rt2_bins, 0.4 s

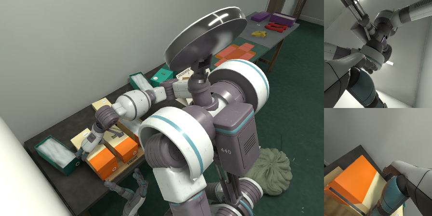R 537 262 148, 38 -13 -92, 1 99 -13, 105, tips 25 -2 155, 30 124 153, 5 123 154. L 215 306 305, 56 15 82, 60 61 -52, 119, tips 21 14 152, 30 -130 154, 6 -130 154. Base. Camera -184 508 1100, 49 -52 -70, -73 -69 0

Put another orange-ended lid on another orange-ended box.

0 132 127 119 126 128 128 61 128 128 128 128 128 128 128 128 128 128 128 128 128 128 128 0 128 128 128 128 128 128 128 128 128 128 128 128
